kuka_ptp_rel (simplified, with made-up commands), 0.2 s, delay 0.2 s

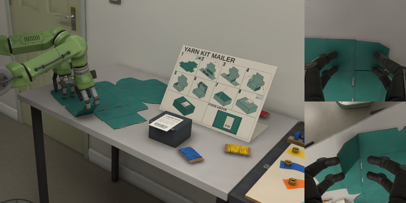R joints -9 -31 40 98 146 114 67, 407 -132 61, 22 10 -97, 9 99 12, 52, tips 18 -37 130, 18 31 131, -18 31 131, -18 -30 130. L joints -11 -28 53 71 141 118 62, 405 129 17, 1 -1 -100, -1 100 -1, 78, tips 19 48 147, 18 -46 147, -18 -49 146, -18 49 146. Torso joints 768. Base. Camera -149 -1330 642, 54 74 -40, 82 -57 5

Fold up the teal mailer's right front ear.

R: PTP_REL {A1 -4.16, A2 2.80, A3 1.27, A4 -3.91, A5 -2.79, A6 4.73, A7 -1.17}
R: GRIP(40.4)
R: SET_thumb({thumb_x 0.0, thumb_y 1.2, thumb_z 0.4})
R: SET_ring({ring_x 0.0, ring_y -0.9, ring_z 0.3})
L: PTP_REL {A1 -0.07, A2 -0.07, A3 0.07, A4 0.06, A5 -0.08, A6 0.09, A7 0.02}
L: GRIP(92.0)
L: SET_index({index_x 0.0, index_y -1.0, index_z -0.3})
